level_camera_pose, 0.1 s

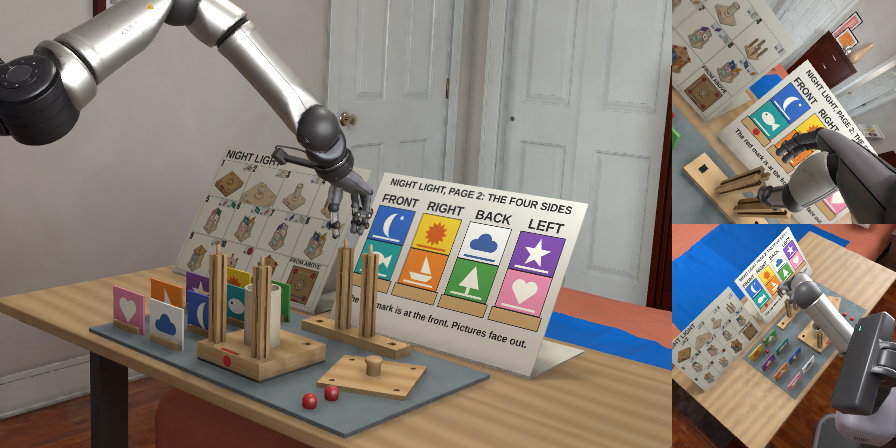R 31 327 1591, 0 100 0, 67 0 74, 41, tips 13 13 105, 20 66 106, 6 66 105, -8 34 55. Base. Camera 526, 1 20 98, 100 -4 0
R508582648500600500567500574041t500500500i500500500m500500500r500500500 B500500500

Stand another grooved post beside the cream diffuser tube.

R508583648500600500567500574041r500500499
